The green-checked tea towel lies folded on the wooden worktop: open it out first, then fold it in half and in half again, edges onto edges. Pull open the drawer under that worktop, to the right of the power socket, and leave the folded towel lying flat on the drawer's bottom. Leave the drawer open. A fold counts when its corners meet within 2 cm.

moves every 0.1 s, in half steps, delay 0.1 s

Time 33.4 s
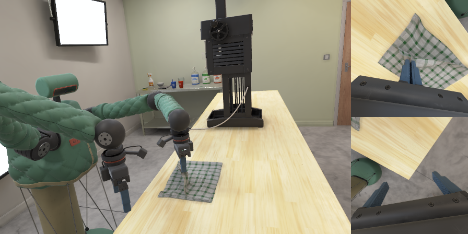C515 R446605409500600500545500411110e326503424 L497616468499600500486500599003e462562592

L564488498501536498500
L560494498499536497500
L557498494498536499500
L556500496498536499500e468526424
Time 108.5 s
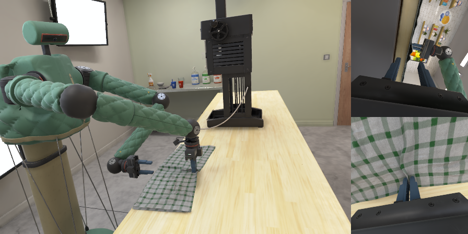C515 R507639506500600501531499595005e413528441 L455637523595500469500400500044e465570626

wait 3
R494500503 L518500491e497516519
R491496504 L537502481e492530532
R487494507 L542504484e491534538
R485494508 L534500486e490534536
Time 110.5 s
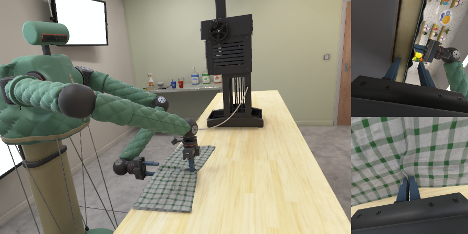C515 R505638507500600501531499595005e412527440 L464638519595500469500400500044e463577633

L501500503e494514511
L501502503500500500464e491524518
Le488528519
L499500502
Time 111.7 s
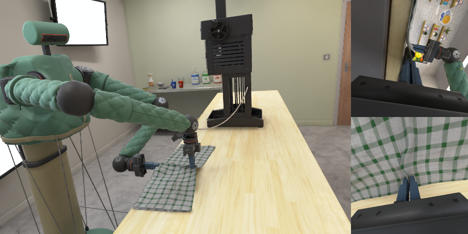C515 R506632507500600501531499595005e411524439 L464633519595501469500400499003e463579638

hold
hold
hold
R499496502
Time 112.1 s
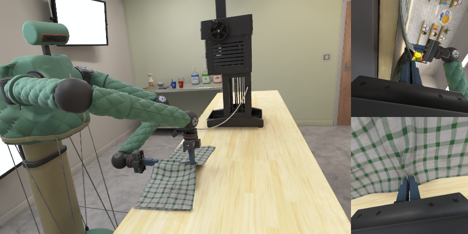C515 R506629507500600501531499595005e411522438 L464629519595500469500400500003e463578639

hold
hold
hold
R492452485e497482496 L491454484499500502500e507482486
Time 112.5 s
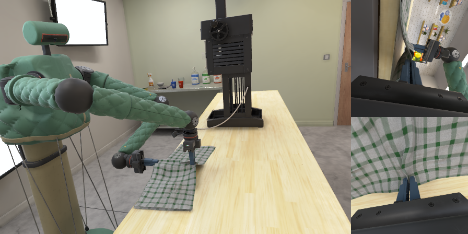C515 R506628506500600501531499595005e411522438 L464629519595500469500400500003e463578639

R486410466e480458478 L482412466500500504500e514464473
R484386453e470450471 L476392456502500505500e515458467
R480388453 L474392455502500505500e513460466
R484386453 L478392457502500505500e512458464
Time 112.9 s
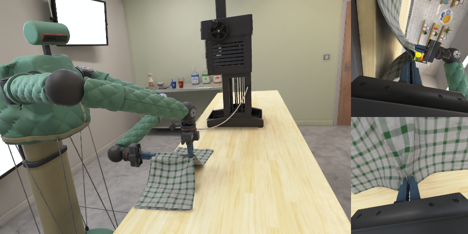C515 R504614501500600501531499595005e405513433 L461615514595503469503400499003e466572634

R485388456 L479390458e511458463
R486388454 L479392458501500503500e508460459
R484394453 L478400457500500504500e505462455
R481398442 L475402444500500504500e501464442
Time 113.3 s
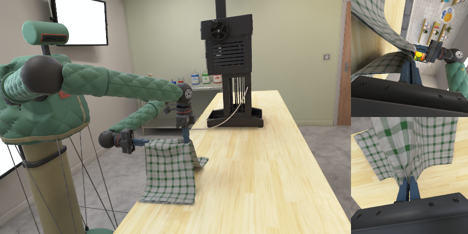C515 R501592490500600501531499595005e396502426 L457593504595507470506400498003e468563626

R476408433 L471410435501500503500e495470432
R472416420 L468418424e489474422
R470424414 L466424414e484474415
R470426412 L466428410e480476413
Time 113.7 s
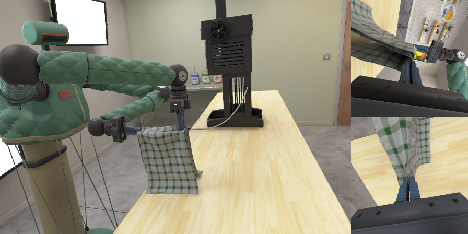C515 R497573476500600501531499595005e385495418 L452575490595509470509400497003e467555611

R470430414 L469430413e476474413
R473434418 L469436421e475474419
R474442425 L472442429
R479454437 L475454440
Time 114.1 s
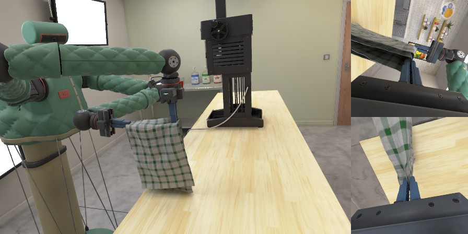C515 R491559458500600501531499595005e372491411 L446561471595509470509400497003e463549593

R481466447 L478466448
R485474456 L482476457
R488480462 L486480463
R492488477 L491488479
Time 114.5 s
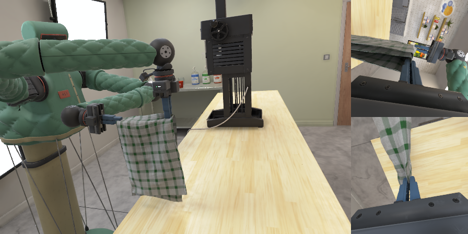C515 R486552445500600501531499595005e365490408 L442554459595509470509400497003e458546581

R497494494 L494496495
hold
hold
hold
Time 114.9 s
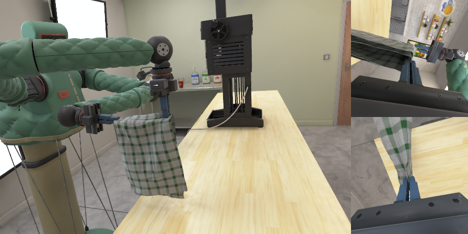C515 R485550442500600501531499595005e363491407 L441552456595509469508400497003e457545579

R499498502
hold
hold
hold
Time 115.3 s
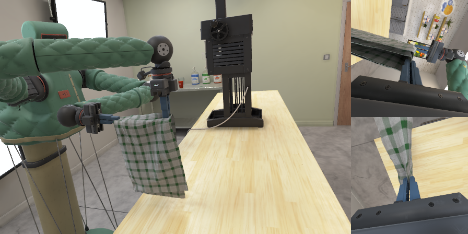C515 R486550442500600501531499595005e363491407 L441552456595509469508400497003e457545579

hold
hold
hold
hold
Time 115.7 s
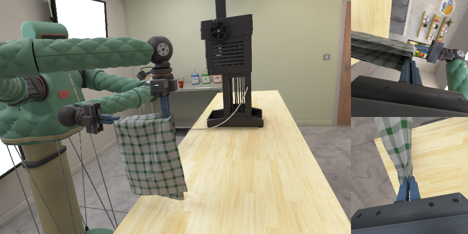C515 R486550442500600501531499595005e363491407 L441552456595509469508400497003e457545579

hold
hold
hold
hold
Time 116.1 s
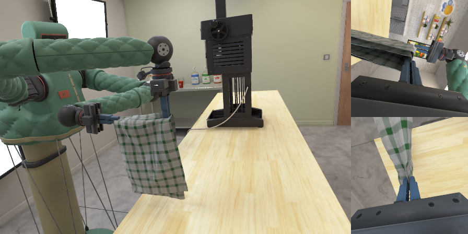C515 R486550442500600501531499595005e363491407 L441552456595509469508400497003e457545579

hold
hold
hold
hold
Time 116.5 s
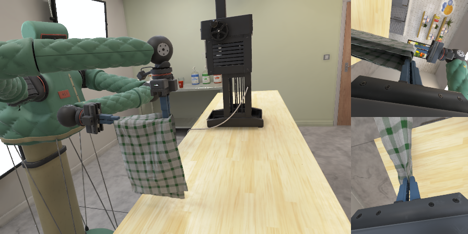C515 R486550442500600501531499595005e363491407 L441552456595509469508400497003e457545579

hold
hold
hold
hold
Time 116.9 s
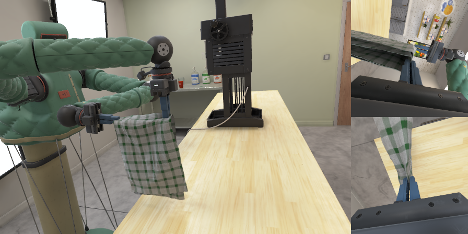C515 R486550442500600501531499595005e363491407 L441552456595509469508400497003e457545579

hold
hold
L496498503497500501500
L498498504481498506500
L497498505468498510500e492540503
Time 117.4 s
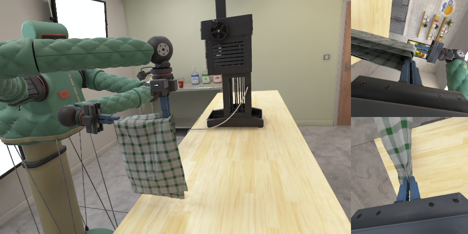C515 R486550442500600501531499595005e363491407 L441552456595509469509400499003e457546579

L497498505473498508500
R500496504
hold
hold
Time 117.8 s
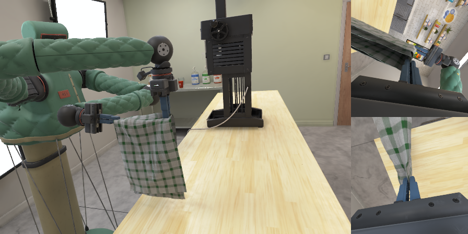C515 R486550442500600501531499595005e363491407 L441552456595509469514402514003e456551579

hold
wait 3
R512516542497500501500e540502519 L510518541495500502500
R524534578495500502500e566502533 L522536579489498503500
R534546604492500503500e581508540 L531546600486498504500
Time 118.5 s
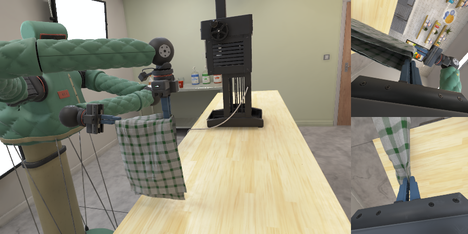C515 R487553446499600500531500595005e365490408 L442555460595509469515402516003e457552582

R534546604493500501500e578510541 L531546600486498504500
R531546600493500501500 L527546598486498504500
R529544595496500500500 L523546594486498504500e517546593
R527544595496500500500 L524544592486498504500e515540596
